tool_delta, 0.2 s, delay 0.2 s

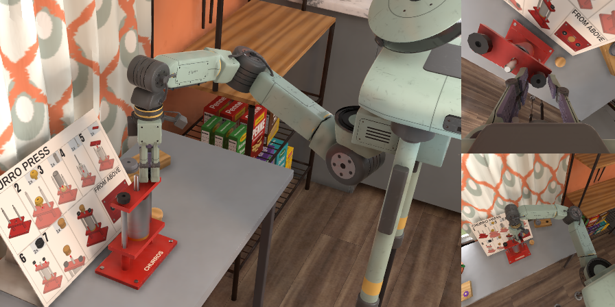R -131 913 1317, 0 100 0, -16 0 99, 37. Base. Camera 1147, 4 55 84, 100 -7 0

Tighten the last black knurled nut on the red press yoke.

R500500499500500451480 B500500500
